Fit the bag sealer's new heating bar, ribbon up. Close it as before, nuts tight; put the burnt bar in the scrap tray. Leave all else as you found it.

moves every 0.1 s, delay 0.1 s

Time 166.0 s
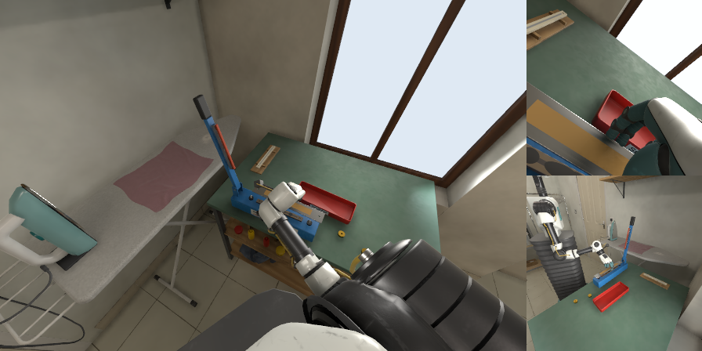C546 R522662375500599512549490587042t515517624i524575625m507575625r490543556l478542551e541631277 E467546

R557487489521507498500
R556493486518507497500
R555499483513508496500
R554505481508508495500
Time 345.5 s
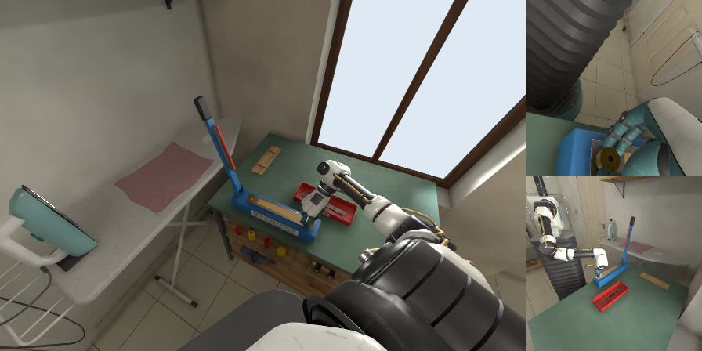C546 R542671357500600500417500444020t515529624i524564625m506564625r490540561l479540555e582601301 E467546

R500498500500549501500t501515496i499492498m500492497l500500498
R500499500500545500500r500501497l500500498
R500499500501542499500m500491497l500501498
R499499500501536500500
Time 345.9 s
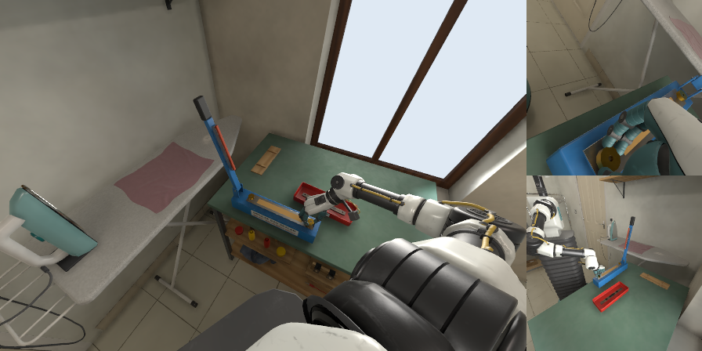C546 R542671357500600499400500504019t514530624i524564625m506564625r491540558l479540553e597583297 E467546

R500499500501530500500r499501499
R500499500500526500500
R499499500500524500500r499501499l500501499
R499499500500523500500
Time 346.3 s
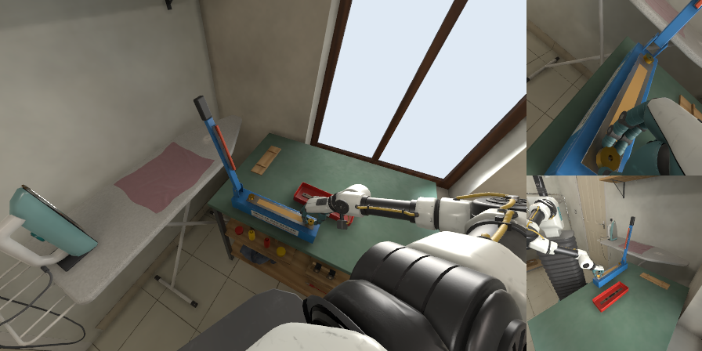C546 R542671357500600500410500544019t515530624i525564625m506564625r490542557l479541552e601574296 E467546

R499499500501524500500
R499499500501527500500
R499498500501529500500
R499499500500536499500
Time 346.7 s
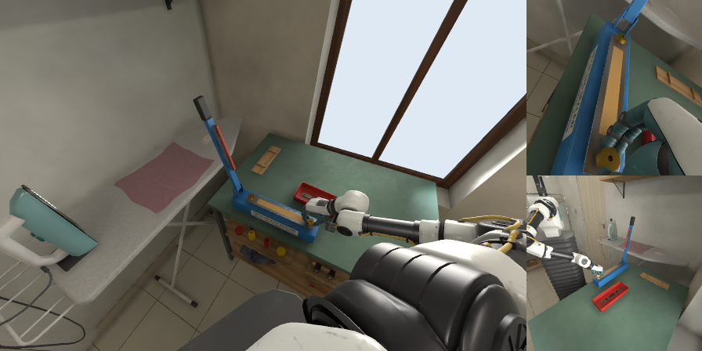C546 R542671357499600500429499570019t515530624i524563625m506564625r490542556l478542551e602581286 E467546

R499499500500545499500
R499499500500551500500t502510497i498494498m500493497r500501499
R500498500501553500500t502511497
R500499500500553500500t502510497
